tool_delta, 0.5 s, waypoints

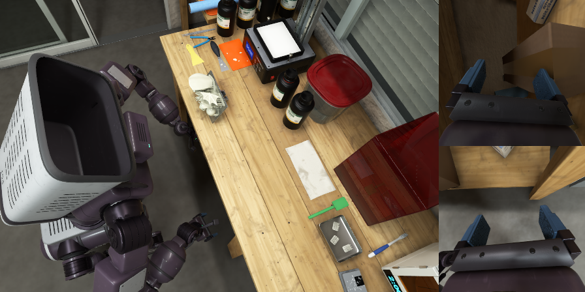R 11 1370 198, 50 81 29, 49 1 -87, 94. L 27 1360 648, 93 34 -13, -34 94 7, 90. Camera 1898, 4 91 41, 100 -5 0

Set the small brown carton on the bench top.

R502501501 L571508504498473488504
